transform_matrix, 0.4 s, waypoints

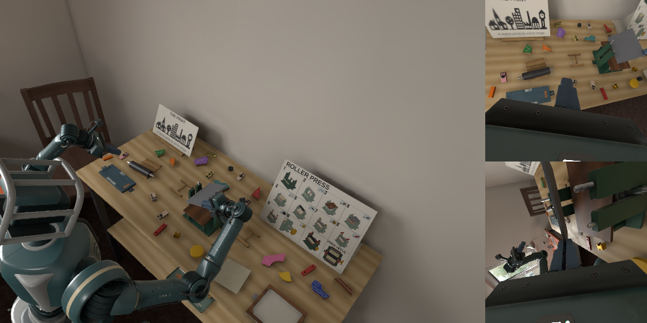R 560 -122 172, -4 87 -48, 0 -48 -88, 4. L 451 274 279, 66 -25 -71, -36 -93 0, 0. Base. Camera -68 -786 1298, 57 44 -69, 65 -76 5
right matrix: 0.999 0.000 -0.041 0.560 0.036 -0.484 0.874 -0.122 -0.020 -0.875 -0.484 0.172; gripper: 0.004
left matrix: 0.663 -0.358 0.657 0.451 -0.253 -0.934 -0.253 0.274 0.704 0.001 -0.710 0.279; gripper: 0.000
base: 0.000 0.000 0.000

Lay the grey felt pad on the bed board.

right matrix: 0.999 0.001 -0.044 0.560 0.039 -0.483 0.875 -0.122 -0.021 -0.876 -0.482 0.141; gripper: 0.000
